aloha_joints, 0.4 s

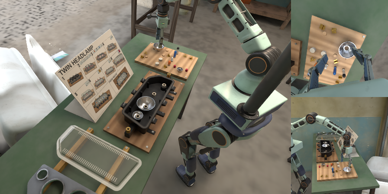R joints -8 55 2 63 -2 63 -57, 661 100 95, 0 0 -100, 92 -39 0, 96. Torso joints 391. Base. Camera -259 779 765, 56 -37 -74, -49 -87 6
[-0.137, 0.954, 0.040, 1.097, -0.040, 1.095, -0.994, 0.69, 0.391, 0.000, 0.000, 0.000]

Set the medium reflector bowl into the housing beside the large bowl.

[-0.099, 1.073, 0.038, 0.937, -0.039, 1.136, -1.025, 0.69, 0.391, 0.000, 0.000, 0.000]
